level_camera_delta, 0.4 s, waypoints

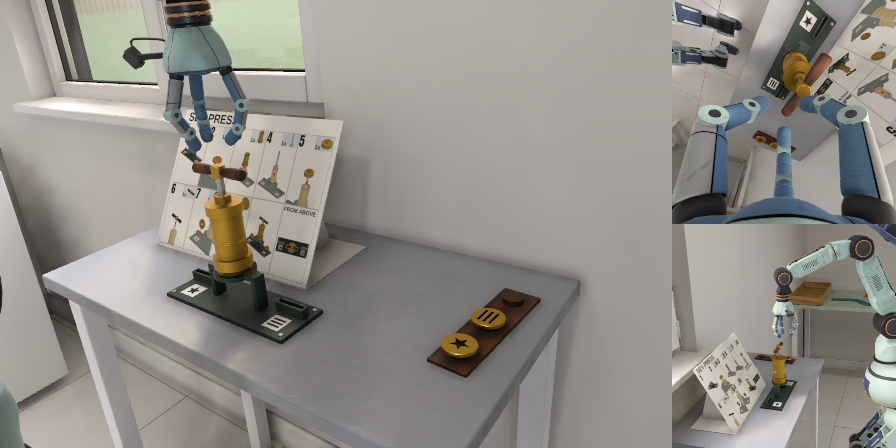R -195 172 767, 0 100 0, 60 0 80, 40, tips 0 -28 147, 24 14 146, -25 14 147. Base. Camera 470, -3 39 92, 100 8 0

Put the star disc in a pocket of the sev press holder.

R501499498500500500499i500500501m499500500 B467476500
